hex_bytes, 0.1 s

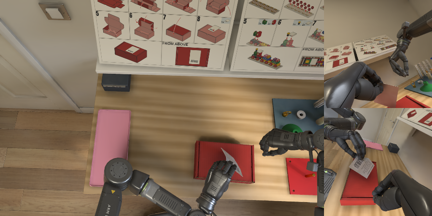R 379 990 173, -15 96 -23, -88 -2 47, 0, tips 14 39 123, 21 48 125, 4 49 125, -13 51 122, -28 53 110. L 246 977 117, 56 55 63, -16 81 -57, 0, tips 16 -42 124, 21 -53 125, 5 -51 125, -12 -47 121, -28 -50 109. Base. Camera 1163, -1 94 33, 100 1 0

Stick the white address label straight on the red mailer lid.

800800800800800800FFF8008008008008008008008008008008008008008008008117CD8528087E47EFFED800800800800800800800800800800800800800800800800800800
